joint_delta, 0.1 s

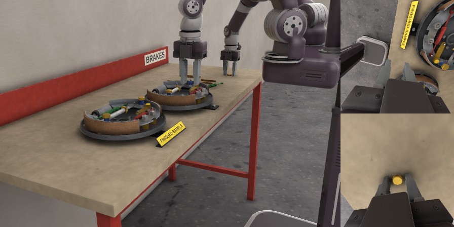R joints 27 53 22 68 0 37 -122, 492 -410 862, 1 0 -100, 100 8 1, 40. L joints 41 14 12 125 1 29 56, 292 383 1014, 1 0 -100, 99 13 1, 32. Torso joints 752. Base. Camera -231 1315 1269, 51 -80 -32, -84 -54 -2

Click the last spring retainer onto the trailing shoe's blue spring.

R500502501499499499501460 L499500500499499501502500
